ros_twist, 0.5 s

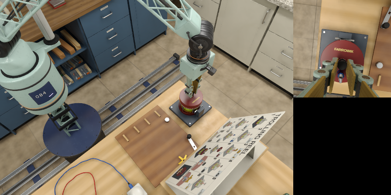R 737 551 159, 0 0 -100, -1 -100 0, 21. Camera 1101 30 1056, -45 31 -83, 65 75 -7

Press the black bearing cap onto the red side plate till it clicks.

twist: {linear: {x: 0.000, y: 0.000, z: -0.010}, angular: {x: 0.00, y: 0.00, z: 0.00}}
gripper: {position: 0.000}
